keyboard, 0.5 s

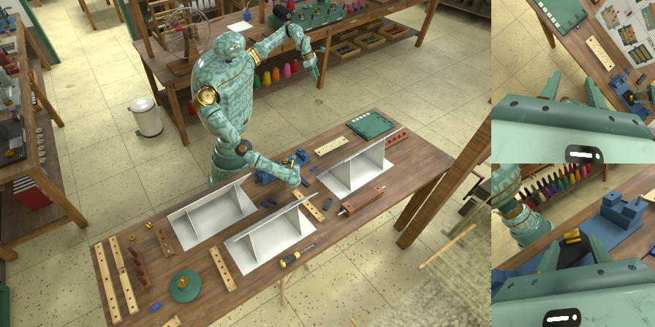R 160 1224 1088, -5 46 89, 100 2 4, 54. L 358 921 1483, 42 89 -19, -38 -2 -93, 46. Base. Camera 1279, -4 74 67, 100 6 0

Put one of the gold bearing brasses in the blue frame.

R> f7 w11
